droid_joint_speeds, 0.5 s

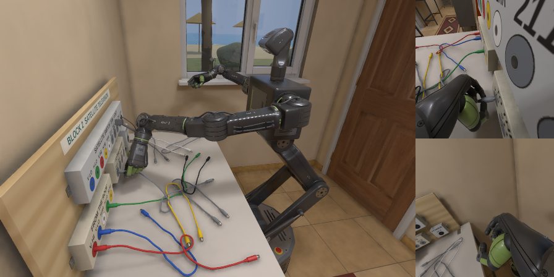R joints 114 124 -91 127 -83 51 -119, 348 -439 259, 52 63 -58, 77 -63 0, 9, tips 18 29 106, 18 64 108, 6 43 75, -10 40 66, -21 39 59. L joints 84 5 -91 39 51 -87 150, 702 159 62, 51 -10 -85, 16 -97 20, 0, tips 14 -37 106, 18 -57 108, 7 -45 63, -10 -43 56, -22 -42 51. Torso joints 373. Base. Camera 526 892 574, -19 -87 -45, -98 20 3

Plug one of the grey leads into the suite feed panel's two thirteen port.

[0.00, 0.00, 0.00, 0.00, 0.00, 0.00, 0.00, 0.90, 0.000, 0.000, 0.000, 0.000, 0.000, 0.000, 0.000, 0.000, 0.000, 0.000, 0.000, 0.000, 0.000, 0.000, 0.000, 0.00, -0.15, 0.02, -0.32, 0.00, 0.10, -0.13, 1.00, 0.000, 0.000, 0.000, 0.000, 0.000, 0.000, 0.000, 0.000, 0.000, 0.000, 0.000, 0.000, 0.000, 0.000, 0.000, 0.000, -0.001, 0.000, 0.001]
